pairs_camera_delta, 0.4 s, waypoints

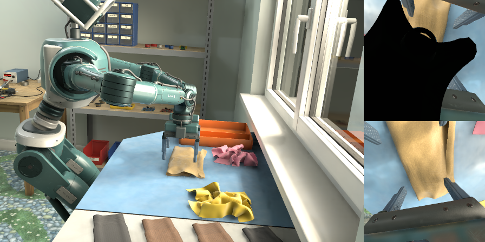R -8 125 1226, -6 98 18, 100 7 -6, 96. L 1 95 1337, -8 99 -7, -100 -8 6, 96. Base. Camera 1242, 6 -96 -28

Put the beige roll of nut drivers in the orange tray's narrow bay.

R: position x=-1 y=+17 z=+3 | L: position x=-2 y=+17 z=-1 rotation rx=+0.0 ry=+0.0 rz=-0.1 | base forward=+0 left=+0 turn_left=+0.0
